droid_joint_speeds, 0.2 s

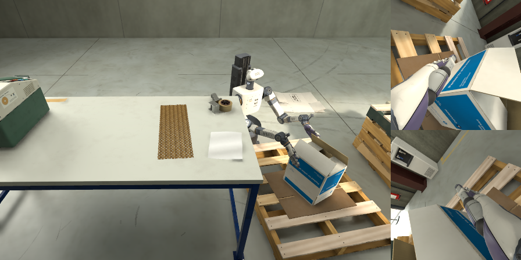R joints 78 12 -48 36 -139 38 -66, 908 -142 573, 68 71 -20, 59 -68 -43, 30, tips 56 104 74, 27 144 97, 5 153 102, -17 142 102, -40 125 83. L joints 39 16 -10 91 31 -62 98, 740 167 508, 54 -81 -20, -70 -57 43, 29, tips 55 -104 75, 27 -142 99, 4 -153 102, -18 -144 98, -40 -123 85. Torso joints 142. Base. Camera 1729 -1568 1892, -70 39 -60, 49 87 0

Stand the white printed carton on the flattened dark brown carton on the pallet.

[0.10, -0.01, -0.02, -0.03, -0.04, 0.09, 0.08, 0.70, 0.006, -0.004, 0.000, 0.000, 0.000, 0.000, 0.000, 0.000, 0.000, 0.000, 0.000, 0.000, 0.000, 0.000, 0.000, -0.11, 0.04, 0.05, 0.33, -0.07, -0.20, 0.14, 0.70, 0.000, 0.000, 0.000, 0.000, 0.000, 0.000, 0.000, 0.000, 0.000, 0.000, 0.000, 0.000, 0.000, 0.000, 0.000, 0.000, 0.000, 0.000, 0.00]
